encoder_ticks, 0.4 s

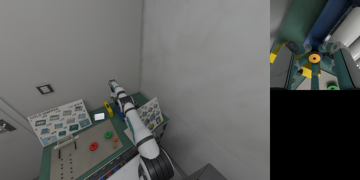R joints 8 75 29 0 75 -167, 807 -108 144, 0 0 -100, -93 36 0, 36, tips 0 -26 147, 25 -8 147, 15 21 146, -16 21 147, -25 -8 146. Torso joints 745. Base. Camera 17 138 906, 67 -44 -60, -55 -83 0
2141,2907,2382,2046,2902,146,36,0,-26,147,25,-8,147,15,21,146,-16,21,147,-25,-8,146,745,0,0,2048

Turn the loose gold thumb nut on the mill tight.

2142,2906,2382,2046,2902,148,21,0,-18,147,18,-6,146,11,15,147,-12,16,147,-17,-5,146,745,0,0,2048
